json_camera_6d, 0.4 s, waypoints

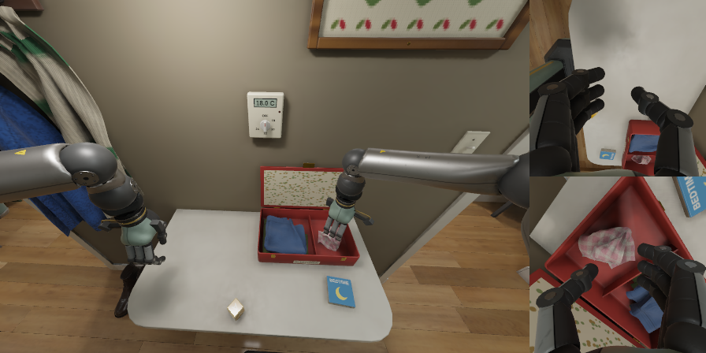R 278 196 678, 9 76 65, -63 55 -55, 50, tips 0 -35 145, 23 33 147, 0 33 147, -23 33 147. L -311 210 514, 0 77 64, 5 -64 77, 34, tips 0 26 145, 23 -25 147, 0 -25 147, -23 -25 146. Base. Camera 714, 0 -77 -64
{"right": {"position": [0.278, 0.196, 0.678], "rotation": [0.771, 0.359, -0.525, -0.630, 0.548, -0.550], "gripper": 0.050, "thumb": [0.000, -0.035, 0.145], "index": [0.023, 0.033, 0.147], "middle": [0.000, 0.033, 0.147], "ring": [-0.023, 0.033, 0.147]}, "left": {"position": [-0.311, 0.210, 0.514], "rotation": [-0.999, -0.032, 0.033, 0.046, -0.639, 0.768], "gripper": 0.034, "thumb": [0.000, 0.026, 0.145], "index": [0.023, -0.025, 0.147], "middle": [0.000, -0.025, 0.147], "ring": [-0.023, -0.025, 0.146]}, "base": [0.000, 0.000, 0.000]}

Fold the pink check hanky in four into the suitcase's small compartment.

{"right": {"position": [0.282, 0.192, 0.703], "rotation": [0.396, 0.532, -0.748, -0.906, 0.360, -0.223], "gripper": 0.050, "thumb": [0.000, -0.035, 0.145], "index": [0.023, 0.033, 0.147], "middle": [0.000, 0.033, 0.147], "ring": [-0.023, 0.033, 0.147]}, "left": {"position": [-0.311, 0.210, 0.514], "rotation": [-0.999, -0.032, 0.033, 0.046, -0.639, 0.768], "gripper": 0.034, "thumb": [0.000, 0.026, 0.145], "index": [0.023, -0.024, 0.147], "middle": [0.000, -0.024, 0.146], "ring": [-0.023, -0.025, 0.146]}, "base": [0.000, 0.000, 0.000]}
